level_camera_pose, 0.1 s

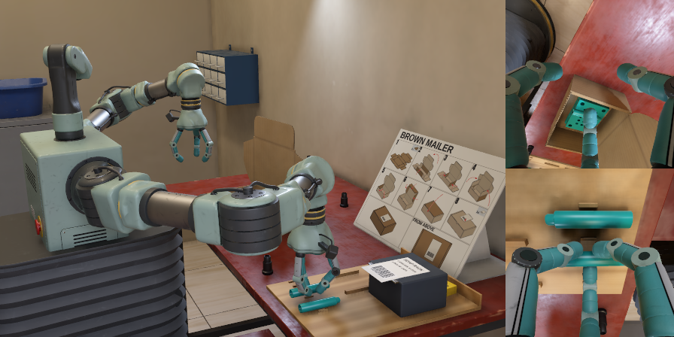R 105 567 1121, 0 100 0, -99 0 14, 18, tips 0 -17 145, 13 5 144, -17 10 146. L -193 434 1749, 0 100 0, 10 0 100, 67, tips 0 41 144, 36 -20 144, -36 -20 144. Base. Camera 604, -1 26 96, 100 3 0
R526642530500600500401500514018t500500500i500500500m500500500 L452608687500600500510500600067t500500500i500500500m500500500 B500500500

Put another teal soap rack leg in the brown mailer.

R526633530500600500401500514003t500503499i494500497m509494496
